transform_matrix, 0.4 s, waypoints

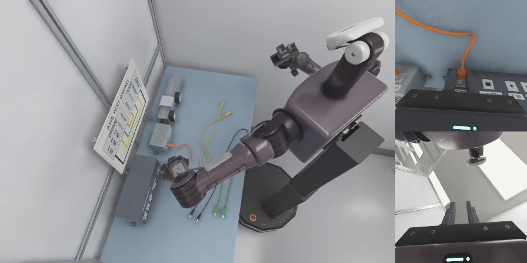R 325 -118 1396, -22 51 83, -31 -84 44, 24. L 373 528 900, 35 30 -88, -65 76 0, 20. Base. Camera -65 580 2149, 38 -24 -90, -61 -79 -4
right matrix: -0.927 -0.305 -0.216 0.325 0.158 -0.843 0.515 -0.118 -0.339 0.443 0.830 1.396; gripper: 0.024
left matrix: -0.670 -0.652 0.354 0.373 -0.578 0.758 0.302 0.528 -0.466 -0.002 -0.885 0.900; gripper: 0.020
base: 0.000 0.000 0.000

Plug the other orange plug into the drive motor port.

right matrix: -0.928 -0.305 -0.215 0.325 0.158 -0.843 0.513 -0.118 -0.338 0.442 0.831 1.395
left matrix: -0.662 -0.658 0.360 0.382 -0.581 0.753 0.308 0.535 -0.474 -0.005 -0.881 0.901; gripper: 0.000
